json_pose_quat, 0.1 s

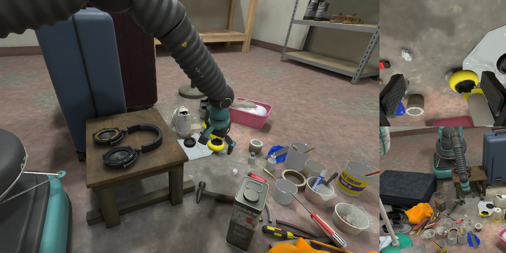R 773 124 122, 15 17 -97, -52 85 6, 96. Camera 420 -386 585, 36 77 -53, 91 -40 3
{"arm": {"position": [0.773, 0.124, 0.122], "rotation": [0.097, -0.264, 0.958, 0.061], "gripper": 0.096}}

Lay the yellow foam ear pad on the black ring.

{"arm": {"position": [0.779, 0.134, 0.122], "rotation": [0.100, -0.185, 0.974, 0.080]}}
